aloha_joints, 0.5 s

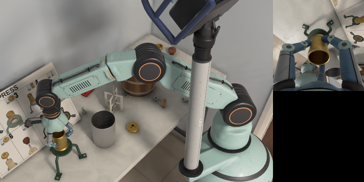R joints -68 50 61 -8 66 117, 228 602 162, 0 0 -100, 69 -72 0, 48, tips 0 -31 146, 31 -1 144, -19 28 145. Torso joints 279. Base. Camera -568 685 1205, 62 -32 -72, -44 -90 2
[-1.195, 0.875, 1.065, -0.138, 1.158, 2.050, 0.34, 0.000, -0.031, 0.146, 0.031, -0.001, 0.144, -0.019, 0.028, 0.145, 0.279, 0.000, 0.000, 0.000]

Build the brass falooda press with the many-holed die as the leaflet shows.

[-1.198, 0.845, 1.044, -0.136, 1.210, 2.061, 0.46, 0.000, -0.040, 0.147, 0.037, 0.019, 0.146, -0.034, 0.022, 0.147, 0.279, 0.000, 0.000, 0.000]
